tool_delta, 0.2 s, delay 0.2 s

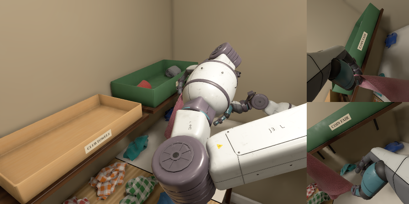R 281 527 904, -73 50 -47, -56 -3 83, 40, tips 21 28 153, 30 89 154, 5 89 154. L 121 333 818, -48 87 7, 28 22 -93, 0, tips 22 -49 152, 30 -68 154, 6 -67 153. Base. Camera 1518, -2 41 91, 100 5 0

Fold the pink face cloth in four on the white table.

R507512515504502499501t500500500i500500500m500500500 L500507497511505522500t501491497i499508497m500500499 B500500500
